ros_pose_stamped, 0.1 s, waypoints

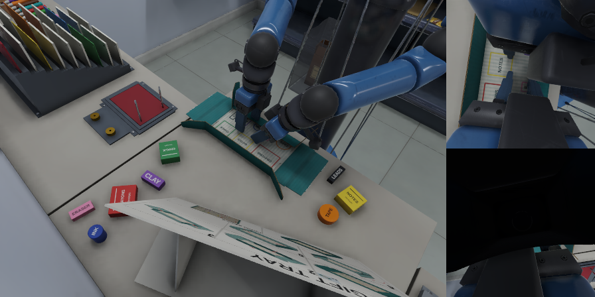R 344 -119 824, 5 0 -100, 100 -9 5, 60. L 357 -64 819, -4 -51 -86, -100 9 -1, 33. Base. Camera 818 134 1384, -50 -35 -79, -62 79 4
right_pose: {position: {x: 0.3442, y: -0.1191, z: 0.8243}, orientation: {x: 0.737, y: 0.676, z: 0.017, w: 0.016}}
right_gripper: {position: 0.0602}
left_pose: {position: {x: 0.3575, y: -0.0639, z: 0.8190}, orientation: {x: 0.650, y: -0.712, z: 0.182, w: 0.192}}
left_gripper: {position: 0.0331}
base: {forward: 0.0000, left: 0.0000, turn_left: 0.000}

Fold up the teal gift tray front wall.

right_pose: {position: {x: 0.3526, y: -0.1267, z: 0.8460}, orientation: {x: 0.765, y: 0.643, z: 0.002, w: 0.005}}
right_gripper: {position: 0.0203}
left_pose: {position: {x: 0.3539, y: -0.0633, z: 0.8059}, orientation: {x: 0.651, y: -0.713, z: 0.176, w: 0.191}}
left_gripper: {position: 0.0343}
base: {forward: -0.0002, left: 0.0004, turn_left: 0.000}
